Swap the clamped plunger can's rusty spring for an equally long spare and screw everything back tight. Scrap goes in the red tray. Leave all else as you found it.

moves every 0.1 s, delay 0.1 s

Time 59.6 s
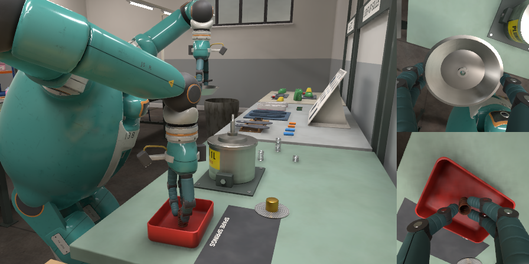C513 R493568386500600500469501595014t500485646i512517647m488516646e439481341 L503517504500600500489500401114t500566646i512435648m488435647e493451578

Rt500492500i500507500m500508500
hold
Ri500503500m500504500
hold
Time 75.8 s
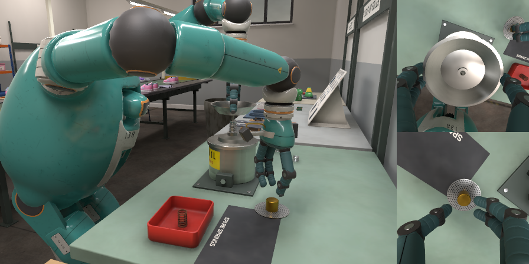C513 R542563403500600500469500595033t500474646i512525647m488525647e481491360 L524524449499600500489500401114t500566646i512435648m488435647e509456521

R501517500 L501507500
R500514500 L500507500
R500509500 L499507500
R500506500 L499506500
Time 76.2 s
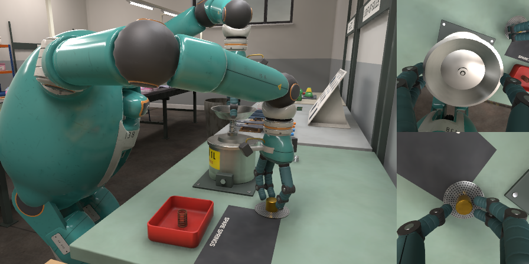C513 R542570403500600500469500595033t500474646i512525647m488525647e482494360 L524527449499600500489500401114t500566646i512435648m488435647e510458521

L500504500
L500502500
L500501500
hold
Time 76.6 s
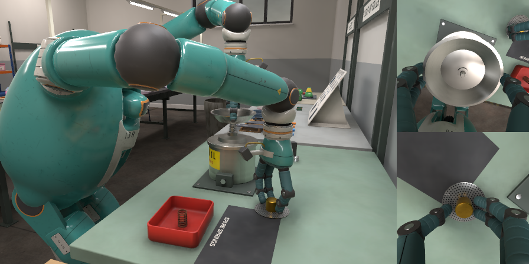C513 R542571403500600500469500595033t500474646i512525647m488525647e482494360 L524528449499600500489500401114t500566646i512435648m488435647e510458521

hold
Rt500509500i500491500m500491500 Lt500494501i500505501m500505501
Rt500503499i500497499m500497499 Lt500499500i500500501m500500501
Rt500513496i500489497m500489497 Lt500501500i500498500m500498500
Rt500505500i500494500m500494500 Lt500502500i500497500m500497500
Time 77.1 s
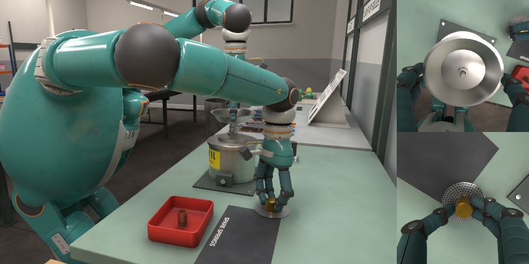C513 R542571403500600500469500595020t500481644i512519646m488518646e482494360 L524528449499600500489500401118t500568646i512433648m488433648e510458521

Rt500498501i500501501m500496501 Lt500504500i500497500m500497500
Rt500508497i500493498m500494498 Lt500506500i500495500m500495500
Rt500520490i500484493m500486493 Li500495500m500495500
Rt500526487i500481491m500483491 Lt500503500
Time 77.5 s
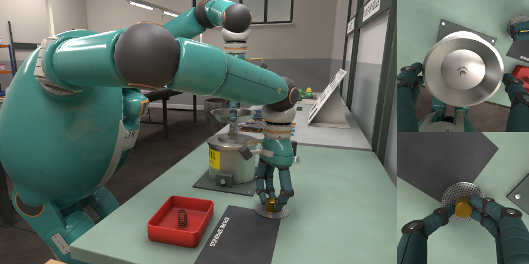C513 R542571403500600500469500595019t500481644i512518646m488516646e482494360 L524529449499600500489500401126t500574646i512428647m488428647e510458521

Rt500520491i500485494m500487494 Li500498500
Rt500521491i500484494m500485495 Li500499499m500500499
R500498500 L500498500m500500499
R500493500t500522490i500483493m500484494 L500494500
R500485501i500482493m500483493 L500488501
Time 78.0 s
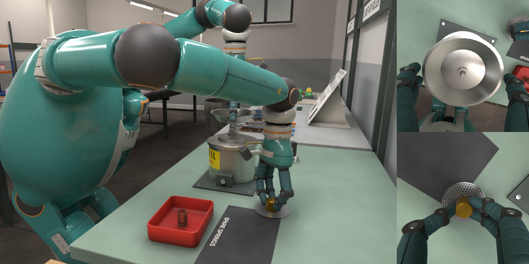C513 R542570403500600500469500595017t500483644i512518646m488517646e482494360 L524527449499600500489500401126t500575646i512426647m488427647e510458521

R499476502500498500500t500522490i500481493m500482493 L499481502m500499500
R498467505500494500500t500523489i500481492e498483500 L497478507
R497459509500490500500t500525487i500478491m500480491e498479501 L494479515
R495454514500485500500t500527486i500477490m500478490 L490484526
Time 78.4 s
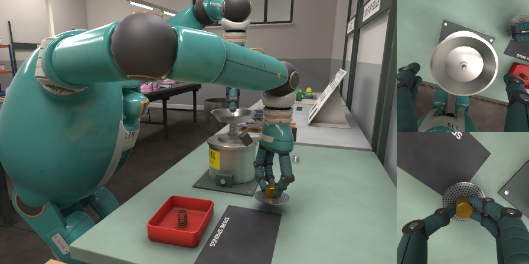C513 R541556405500600500461500592017t500483644i512518646m488516646e481487360 L522519452499600500489500401126t500575646i512426647m488426646e508454525

R494451518500480500500 L487491536e494486536
R493451520500478500500 L484496542
R492451521500477500500 L482499545
R492453522500475501500 L482500546
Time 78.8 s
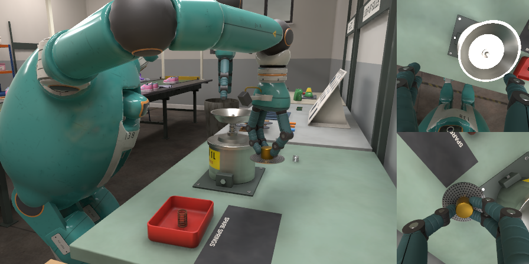C513 R538538412501600500437500578017t500483644i512518646m488516646e482479363 L517516467500600500489500401126t500575646i512426646m488426646e506449543

R492455525500474501500e507482513 L482500546
R490463529500471500500e509484515 L482500545
R487473534500466500500 L482500545501500500500
R485485540500461501500 L483501543
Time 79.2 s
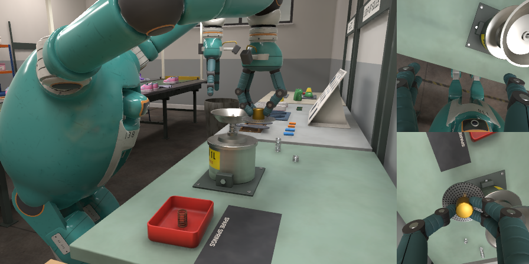C513 R533519426500600500408500538017t500483644i512518646m488516646e485473369 L508517490500600500489500401126t500575646i512426646m488426646e500449563

R484493546500456500500e517496523 L486501538
R483499546500456500500e517498524 L489501530
R485504540500462500500e515501522 L492500520
R489509530500471500500 L496500510
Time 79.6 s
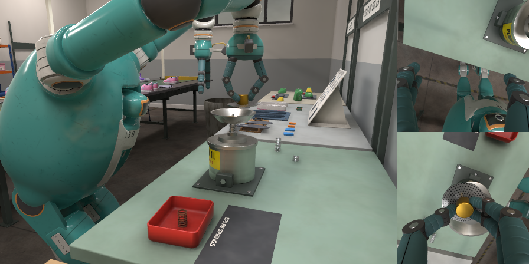C513 R527518443500600499401500483017t500483644i512518646m488516646e493473379 L504517503500600500489500401126t500575646i512426646m488426646e494451577

R493511519501481500500 L499500503
R496513510501490501500
R499510503
R500506500
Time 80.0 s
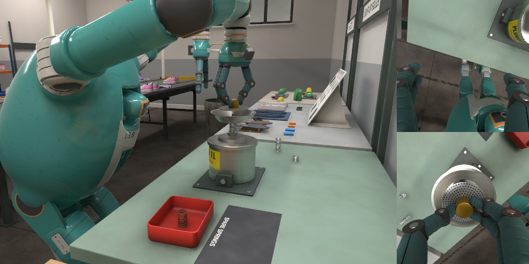C513 R524523451500600500409500459017t500483644i512518646m488516646e495475382 L503517504500600500489500401126t500575646i512426646m488426646e493452578

hold
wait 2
R500500500
R500502500
R500504500
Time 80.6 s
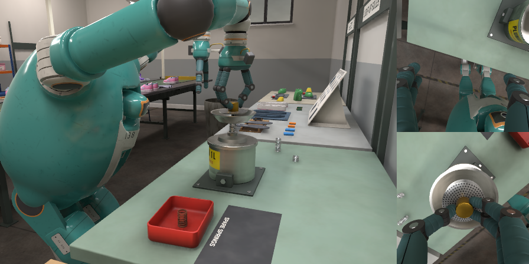C513 R524524451500600500409500459017t500483644i512518646m488516646e495476382 L503517504500600500489500401126t500575646i512426646m488426646e493452578

R500505500
R500505500
R500505500
R500504500
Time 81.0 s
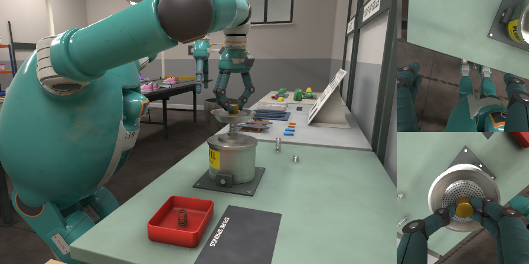C513 R524526451500600500409500459017t500483644i512518646m488516646e495477381 L503517504500600500489500401126t500575646i512426646m488426646e493452578

R500503500500502500500
R500502499500511500500 L500500500
R501502499500522500500
R501502499500531499500e498492501
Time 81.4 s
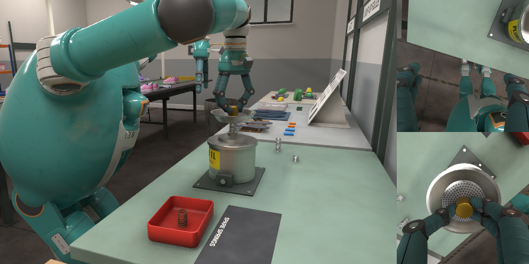C513 R524526451500600500405500470017t500483644i512517646m488516646e495477381 L503517504500600500489500401126t500575646i512426646m488426646e493452578

R500502499499539499500
R500502499500548500500
R500502499500555500500
R500502499500558500500e497491499
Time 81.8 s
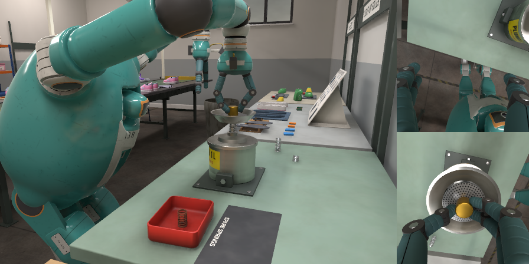C513 R524526450500600500409500541017t500483644i512517646m488516646e494474381 L503517504500600500489500401126t500575646i512426646m488426646e493452578

R499502499500558500500 Le497496500
R499502499500558500500
R499502499500558500500
R499502500500559500500e497492501 L500500500
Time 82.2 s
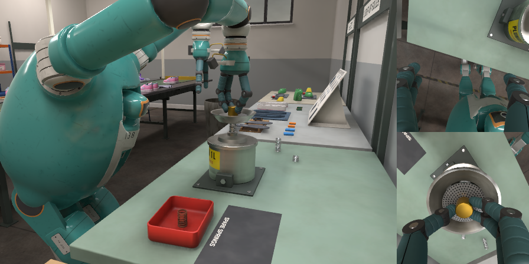C513 R524526450500600500472500596017t500483644i512517646m488516646e493470381 L503517504500600500489500401126t500575646i512426646m488426646e492451577

R499502500499559500500
R499502501499559500500e497489503
R499502501500559500500
R499502501500558500500
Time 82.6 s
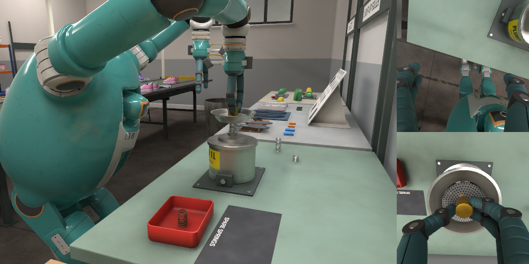C513 R524526450500600500546500589017t500483644i512517646m488516646e491465382 L503517504500600500489500401126t500575646i512426646m488426646e492450577

R499502501500558500500e497489505
R499502502499559500500
R500502502500559500500
R500502502500558500500e497489505
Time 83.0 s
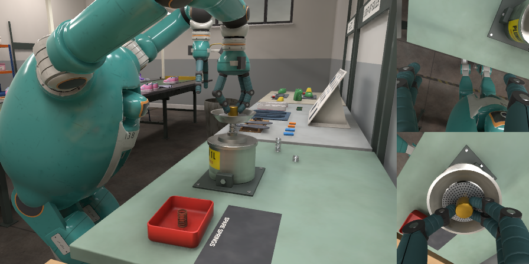C513 R523527450500600500599500511017t500483644i512517646m488516646e490461383 L503517504500600500489500401126t500575646i512426646m488426646e492451577

R500502502500558500500
R501502502500559500500
R501502502500558500500e496489505
R501502502500558500500
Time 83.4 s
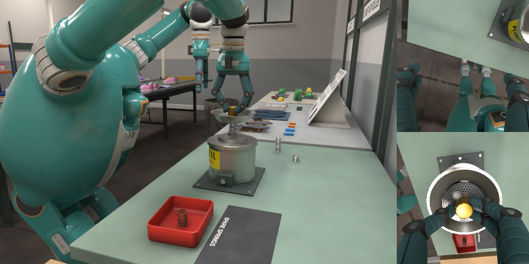C513 R523527450501600500580499440017t500483644i512517646m488516646e488456385 L503517504500600500489500401126t500575646i512426646m488426646e492451577

R501502502500557500500e496488507
R502502501500550500500
R501502501500540500500
R501502501501524500500
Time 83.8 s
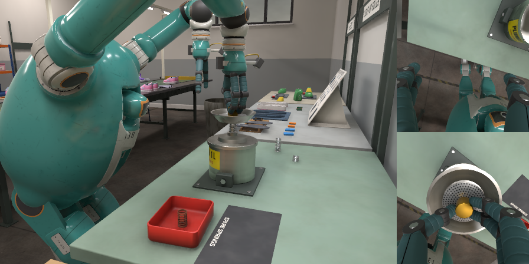C513 R523527451501600499509499400017t500483644i512517646m488516646e487452387 L503517504500600500489500401126t500575646i512426646m488426646e492451577

hold
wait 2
Rt500514494i500488496m500489496
R501502501500499500500t500499500i500499500m500499500
R501502501500494500500t500498500i500501500m500501500
